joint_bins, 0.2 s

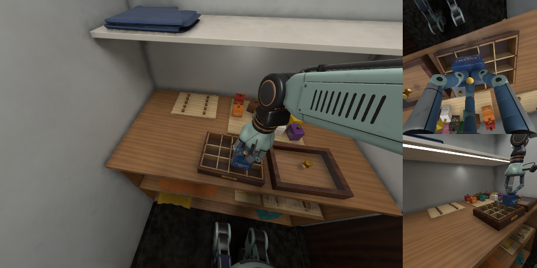R joints -18 -11 117 -2 59 -23, 326 109 153, 2 5 -100, 74 67 5, 8, tips 0 -11 146, 9 6 146, -12 7 146. Torso joints 117. Base. Camera 66 222 560, 62 10 -78, 16 -99 0

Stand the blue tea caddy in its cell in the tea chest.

127 128 133 127 122 127 0 128 128 128 128 128 128 128 128 128 128 128 128 128
